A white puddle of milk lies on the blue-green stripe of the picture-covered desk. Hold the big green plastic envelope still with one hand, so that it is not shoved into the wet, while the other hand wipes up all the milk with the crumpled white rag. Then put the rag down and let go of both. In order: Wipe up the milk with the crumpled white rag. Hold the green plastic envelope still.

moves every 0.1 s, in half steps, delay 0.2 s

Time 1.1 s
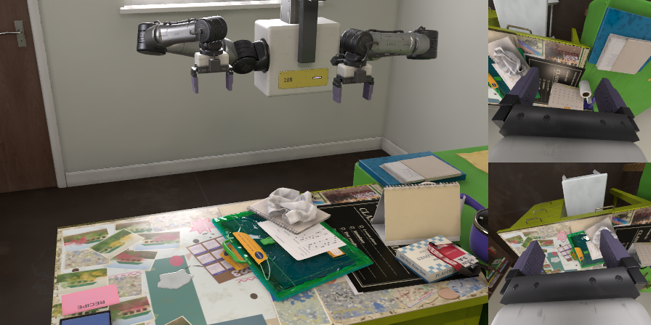C524 R476612636500600500596500528094e422584695 L586623646500600500596500528094e652589693

hold
R500494500 L500494500
R500480500e500482500 L500480500e500482500
R500464500e500464500 L500464500e500464500
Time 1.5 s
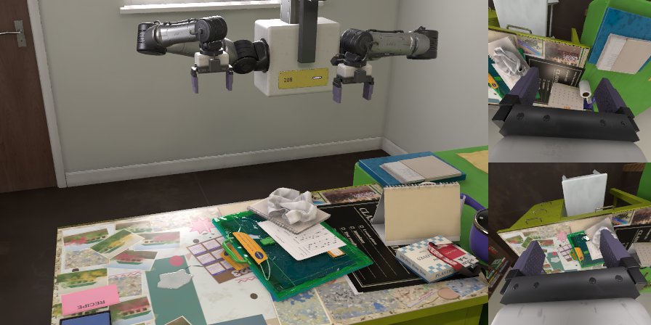C524 R476611636500600500596500528094e422584695 L586622646500600500596500528094e652588693

R500458500e500456500 L499458498e500456500
R500464500e500460500 L500464500e500460500
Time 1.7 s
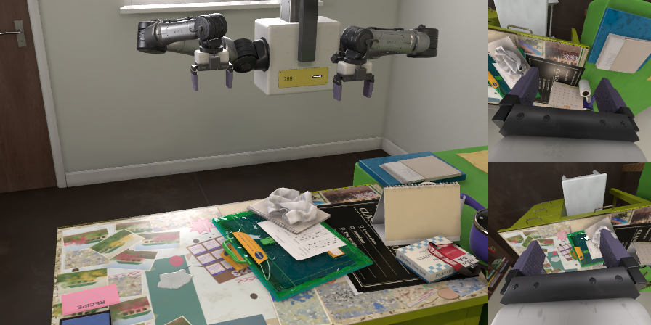C524 R476607636500600500596500528094e422580695 L586618646500600500596500528094e652584693

R500476500e500472500 L500476500e500474500
hold
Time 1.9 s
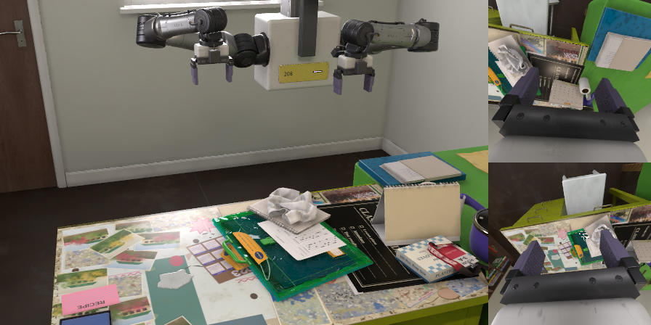C524 R476603636500600500596500528094e422576695 L586614646500600500596500528094e652580693

hold
hold
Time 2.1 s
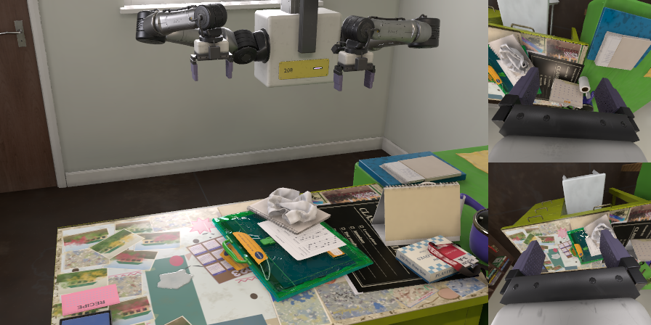C524 R476602636500600500596500528094e422574695 L586613646500600500596500528094e652579693

hold
hold
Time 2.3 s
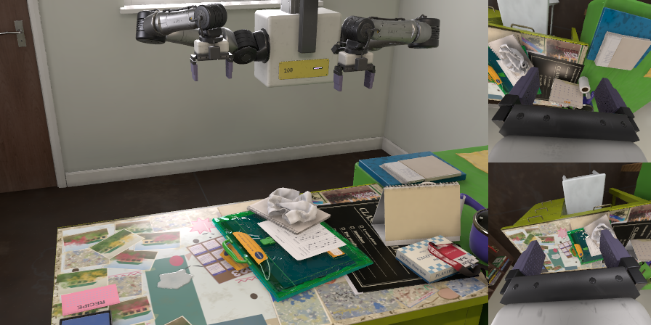C524 R476602636500600500596500528094e422574695 L586613646500600500596500528094e652579693

B502500499
B510500497
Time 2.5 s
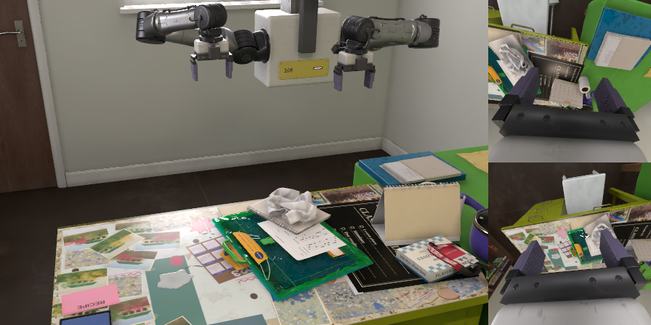C524 R476602636500600500596500528094e422574695 L586613646500600500596500528094e652579693

B521500493
B534500489
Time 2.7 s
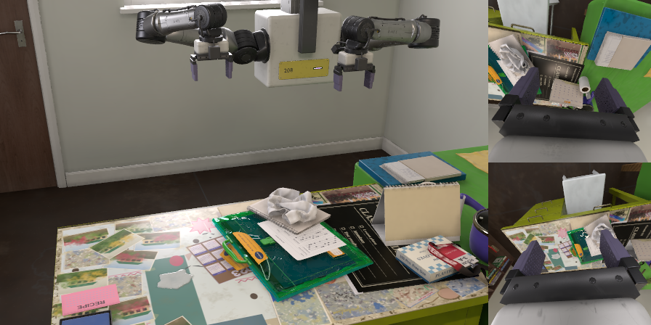C524 R475602636500600500596500528094e422574694 L586614645500600500596500528094e652579691

B544500485
B553501482
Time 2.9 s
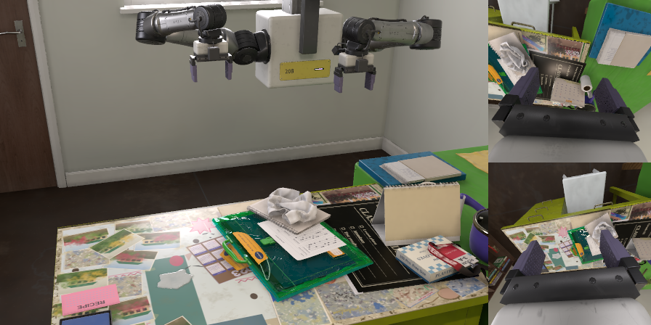C524 R475602630500600500596500526094e423574690 L586613638500600500597500526094e653579683

B559502480
B564503478
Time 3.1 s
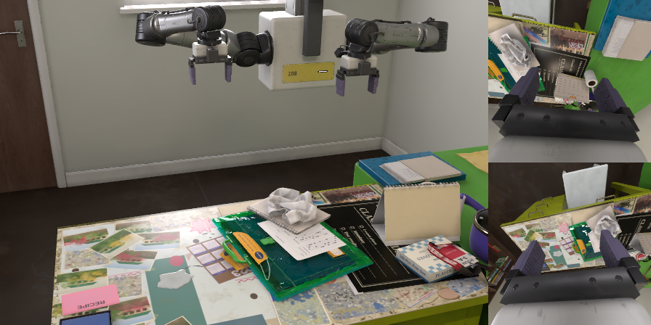C524 R475602622500600500597500524094e424574683 L585613626500600500597500524094e654579670

B565504478
B565505478
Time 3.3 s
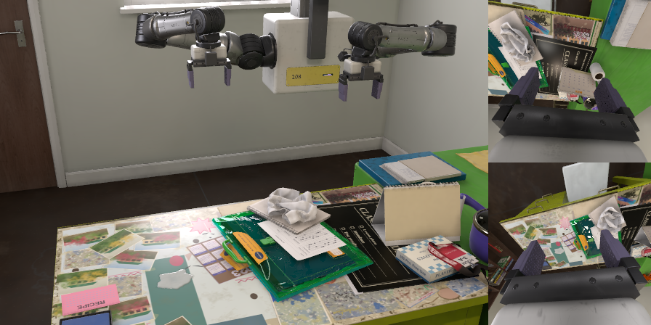C524 R475602611500600500598500521094e426574674 L585613612500600500598500520094e655579653

B562506479
L500500503 B557507480
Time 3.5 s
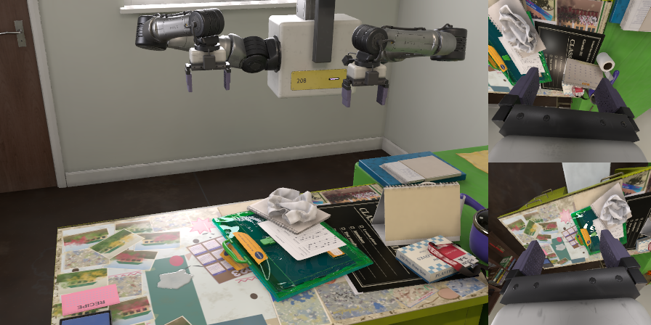C524 R475602600500600500598500517094e428574665 L585613597500600500599500517094e656579637

B549506483
B540505486
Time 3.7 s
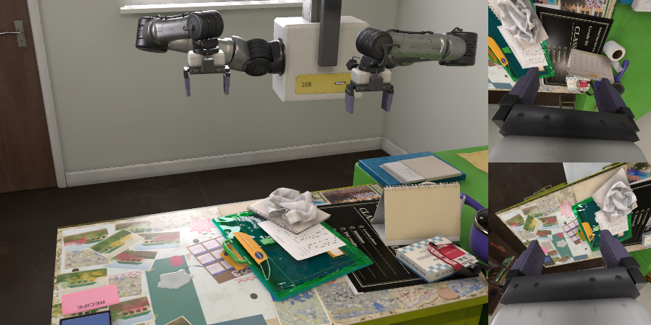C524 R475602590500600500599500514094e430574657 L585613584500600500599500514094e657579622

B529505490
B518503494
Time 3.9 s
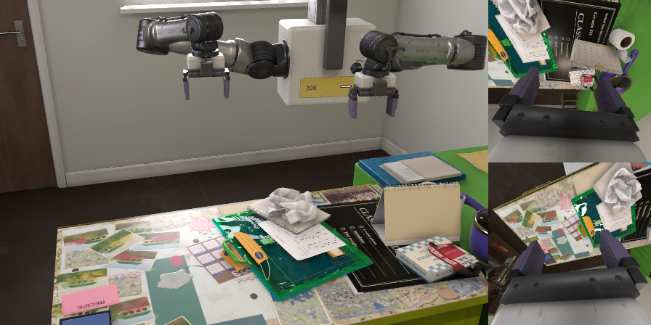C524 R475602583500600500599500512094e431574651 L585613575500600500599500512094e658579611

hold
hold
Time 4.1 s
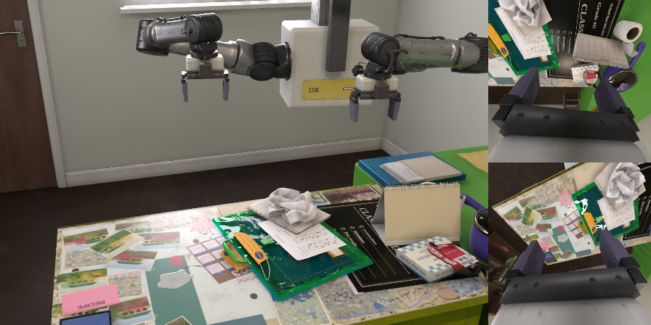C524 R475602580500600500599500511094e432574648 L585613571500600500599500511094e658579606

hold
hold
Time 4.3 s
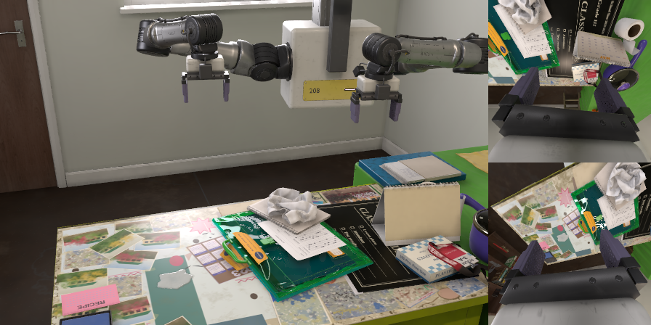C524 R474602580500600500599500511094e432574648 L585613571500600500599500511094e658579606

hold
hold
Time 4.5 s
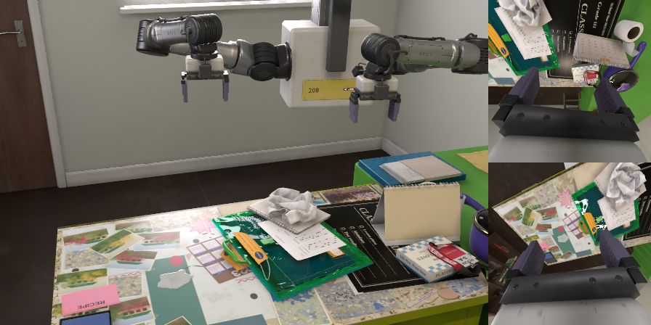C524 R475602581500600500599500511094e432574648 L585613572500600500599500511094e658579606

hold
hold
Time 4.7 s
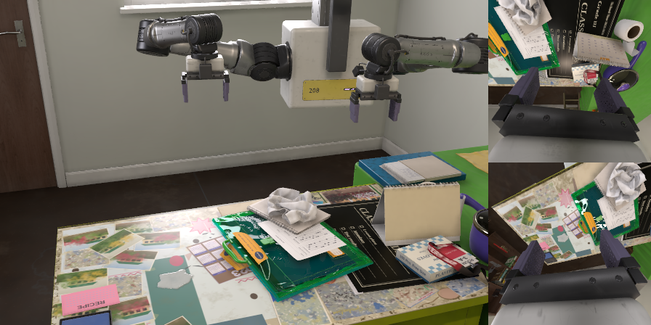C524 R474602581500600500599500511094e432574648 L585613571500600500599500511094e658579606

hold
R514510502500498500500
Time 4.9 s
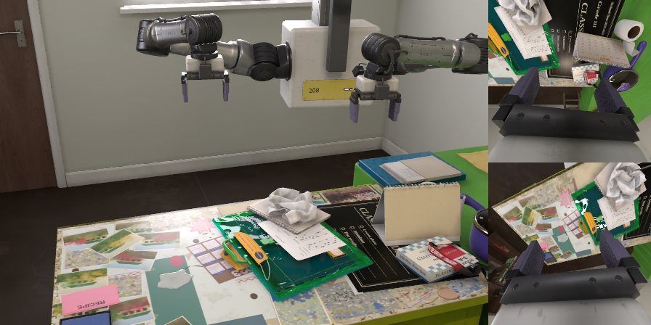C524 R475602581500600500599500511094e432574648 L585613571500600500599500511094e658579606

R531524503
R555542505500496500500
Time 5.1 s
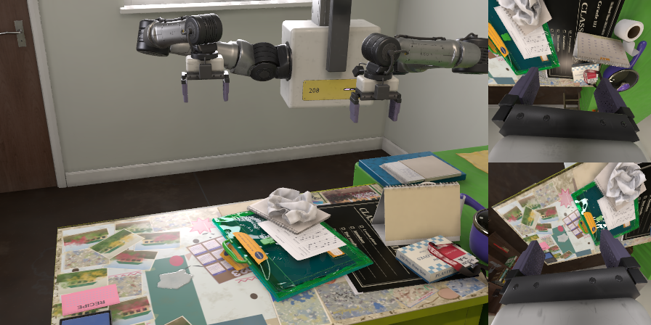C524 R476603581500600500599500512094e432574648 L585613571500600500599500511094e658579606

R572556507500492500500e512504470
R582564506500492500500
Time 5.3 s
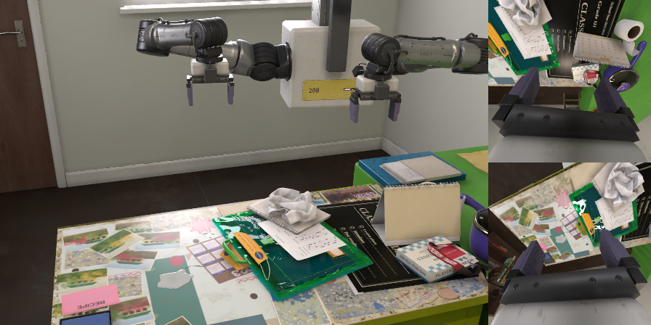C524 R481607581500600500599500513094e433574646 L585613571500600500599500511094e658579606

R585566507500492500500
R587566507500492497500
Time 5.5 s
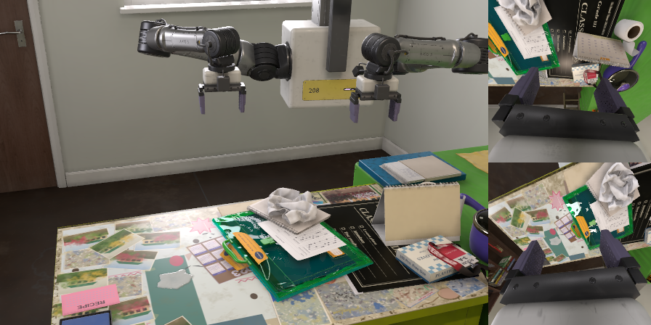C524 R490614582499600500599501516094e435574642 L585613571500600500599500511094e658579606

R589568508500492497500
R589568508500492500500e542486441
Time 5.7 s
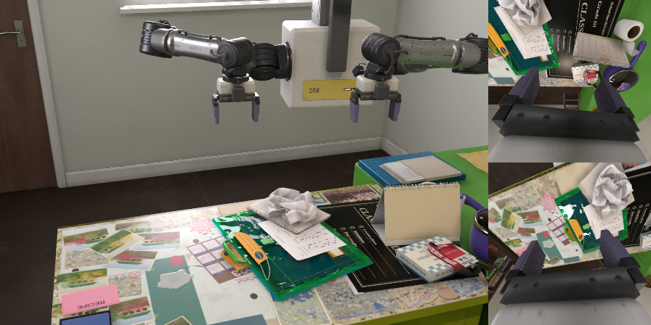C524 R499621583500600500598500519094e438573636 L585613571500600500599500511094e658579606

R586568508500490500500e550486437
R582572506499490498500e553496435
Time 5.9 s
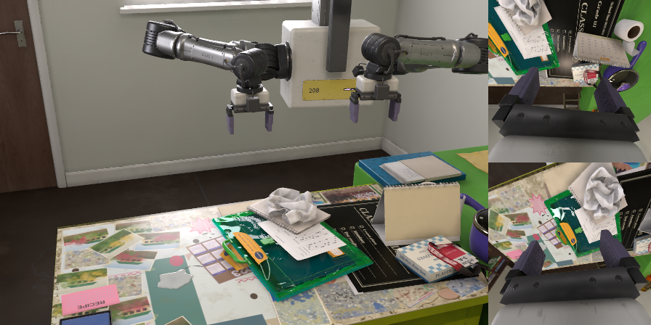C524 R509629584499600500598501522094e442572630 L585613571500600500599500511094e658579606

R576578506500490497500e551508436
R566582506
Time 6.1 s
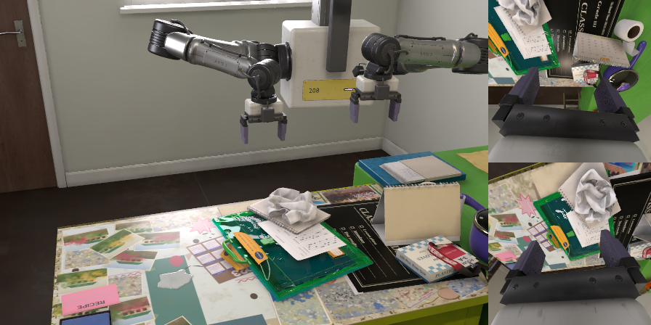C524 R517636584499600500597501526094e448571623 L585613571500600500599500511094e658579606

R555586505e543544442
R547588504e538552449
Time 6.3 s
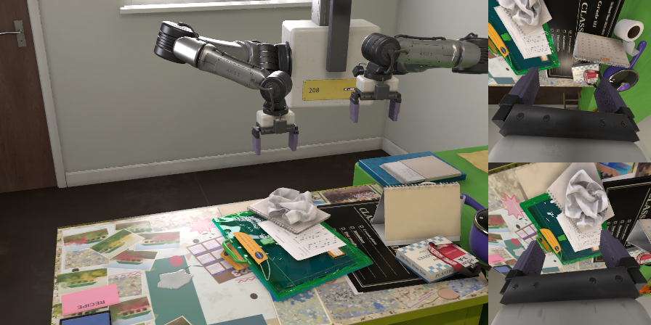C524 R525645585500600500596500528094e454573616 L585613571500600500599500511094e658579606

R538586503
R527568502
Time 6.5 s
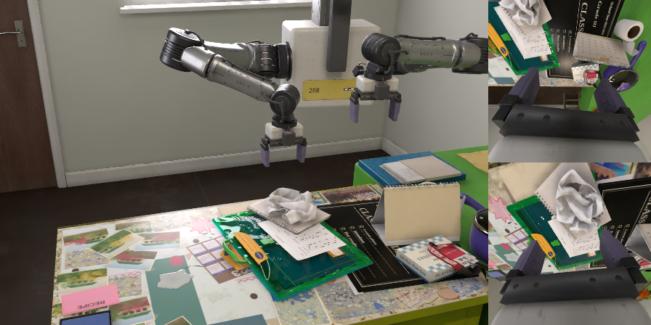C524 R530655585500600501596500528094e458579610 L585613571500600500599500511094e658579606

R516548500
R506524501
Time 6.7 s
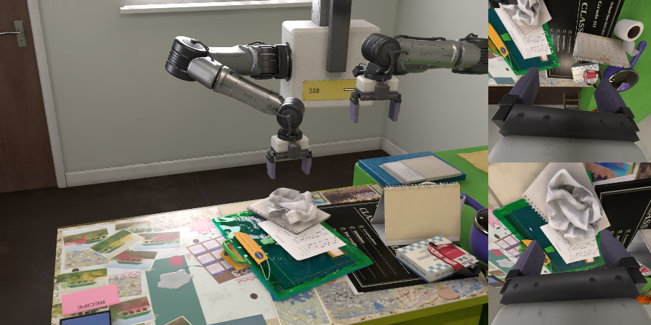C524 R533662586500600500596500528094e462583606 L585613571500600500599500511094e658579606

R501508502
hold
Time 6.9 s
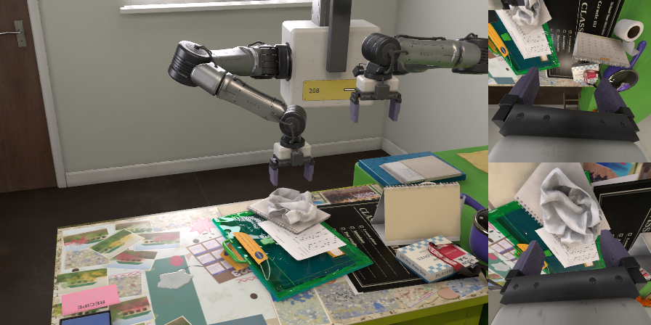C524 R534666586500600500596500528094e463584605 L585613571500600500599500511094e658579606

hold
R500514500
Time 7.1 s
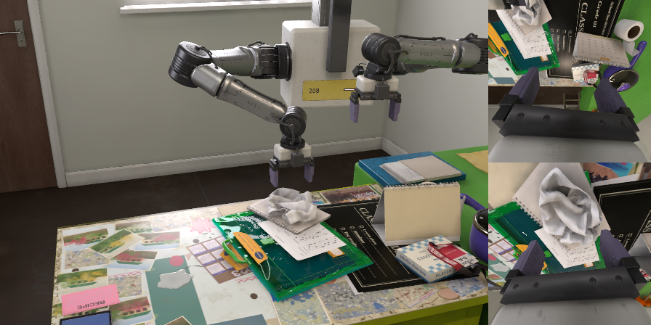C524 R534666586500600500596500528094e463585605 L585613571500600500599500511094e658579606

R498528501
R498542501
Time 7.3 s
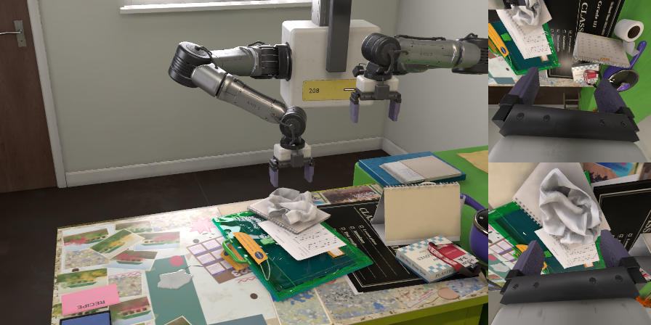C524 R534667586500600500596500528094e463585605 L585613571500600500599500511094e658579606

R498548501498500501500e504538492
R498550501e502546493
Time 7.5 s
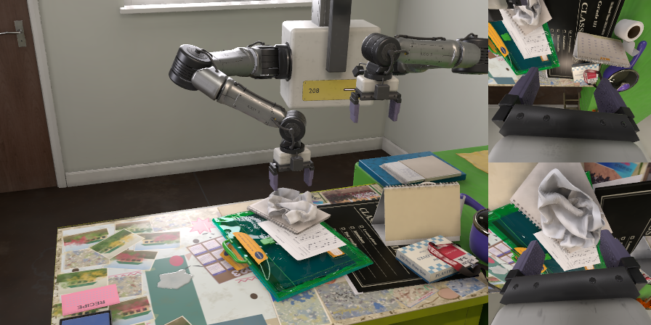C524 R534671586500600500596500528094e463588604 L585613571500600500599500511094e658579606

R500546500e499540496
R500544500e503530495
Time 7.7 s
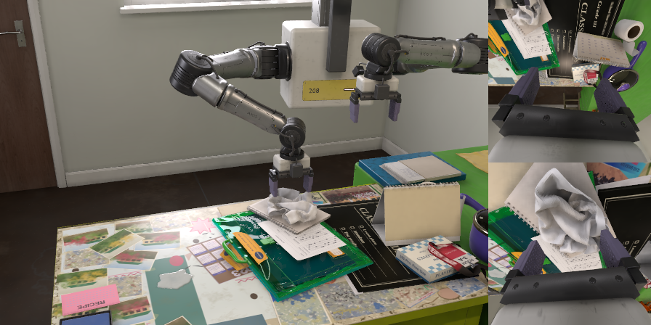C524 R534677586500600500596500528094e463593603 L585613571500600500599500511094e658579606

R500542500
R500536500
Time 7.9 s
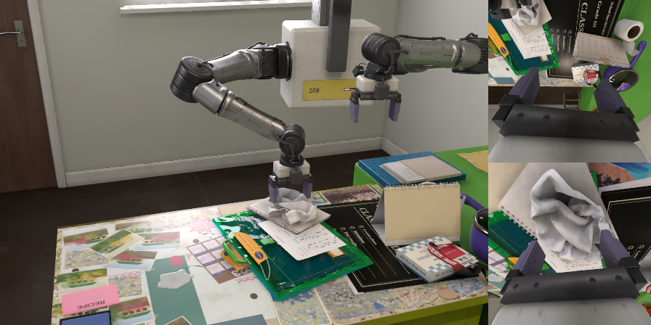C524 R534681586500600500596500528094e464596603 L585613571500600500599500511094e658579606

R500530500
R500518500
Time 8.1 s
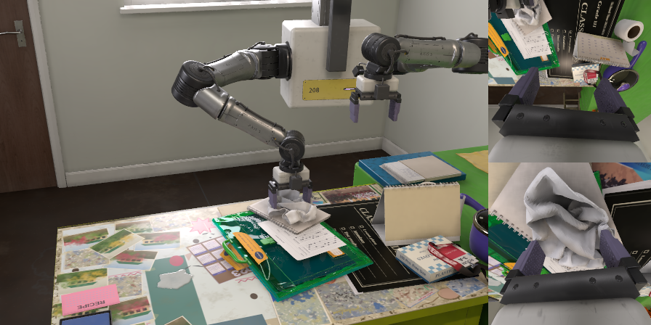C524 R534686586500600500596500528094e465599602 L585613571500600500599500511094e658579606

hold
hold
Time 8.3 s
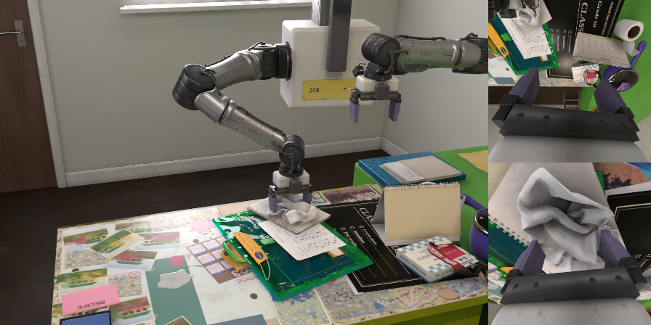C524 R534688586500600500596500528094e465600602 L585613571500600500599500511094e658579606

hold
hold
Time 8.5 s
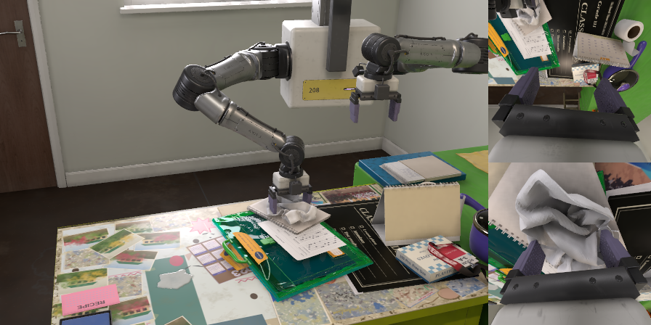C524 R534688586500600500596500528094e465600602 L585613571500600500599500511094e658579606

hold
R500500500500500500493
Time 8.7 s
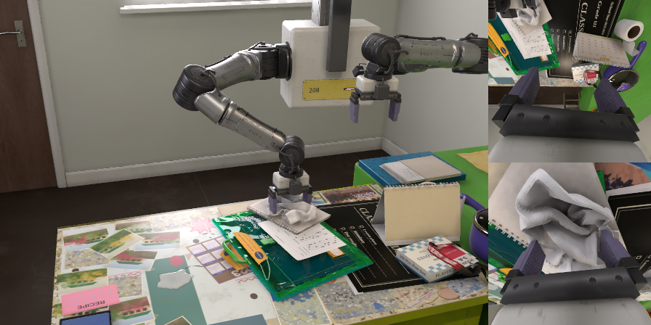C524 R534688586500600500596500528094e465600602 L585613571500600500599500511094e658579606

hold
hold
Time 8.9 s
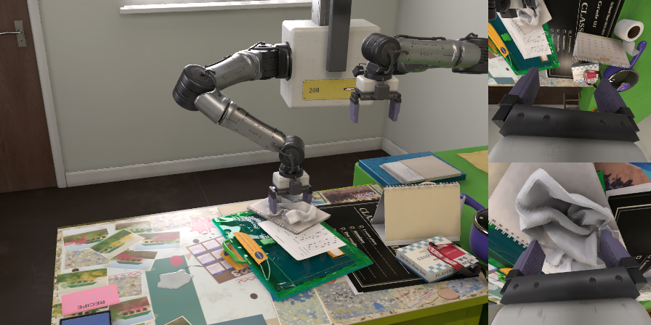C524 R534688586500600500596500528094e465600602 L585613571500600500599500511094e658579606

R500500500500500500504
hold
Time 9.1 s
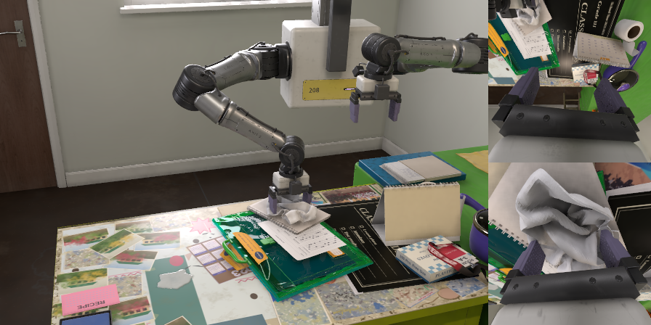C524 R534688586500600500596500528094e465600602 L585613571500600500599500511094e658579606

R500500500500500500493
hold
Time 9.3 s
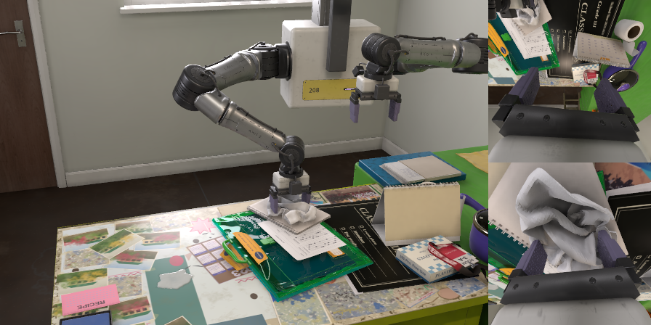C524 R534688586500600500596500528087e465600602 L585613571500600500599500511094e658579606

hold
R500500500500500500493
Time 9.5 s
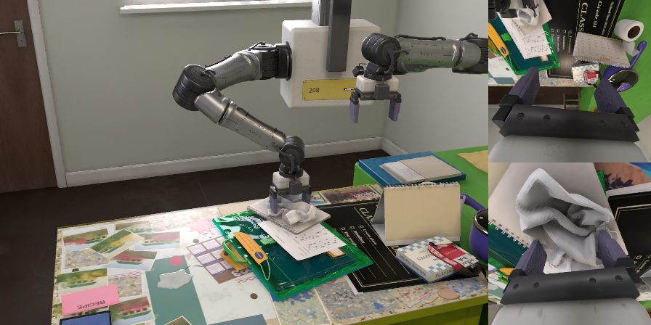C524 R534688586500600500596500528083e465600602 L585613571500600500599500511094e658579606

R500500500500500500493
R500500500500500500493
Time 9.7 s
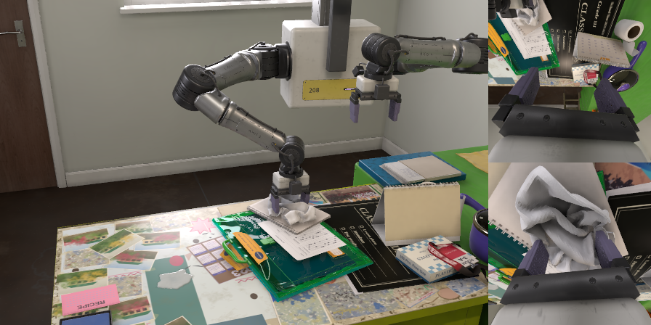C524 R534688586500600500596500528076e465600602 L585613571500600500599500511094e658579606

R500500500500500500493
R500500500500500500493
